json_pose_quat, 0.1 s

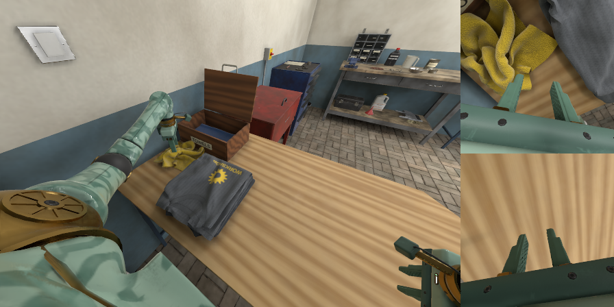R 424 -240 945, 31 2 -95, 95 0 31, 30. L 464 584 952, 2 2 -100, -74 -67 -3, 43. Base. Head 34 40. Camera 135 48 1389, 63 43 -64, 56 -83 0
{"right": {"position": [0.424, -0.240, 0.945], "rotation": [0.106, 0.697, 0.699, 0.119], "gripper": 0.030}, "left": {"position": [0.464, 0.584, 0.952], "rotation": [0.014, -0.915, 0.404, -0.004], "gripper": 0.043}, "base": [0.000, 0.000, 0.000], "head": [0.593, 0.700]}

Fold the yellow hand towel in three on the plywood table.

{"left": {"position": [0.466, 0.580, 0.946], "rotation": [0.012, -0.944, 0.331, -0.007]}}
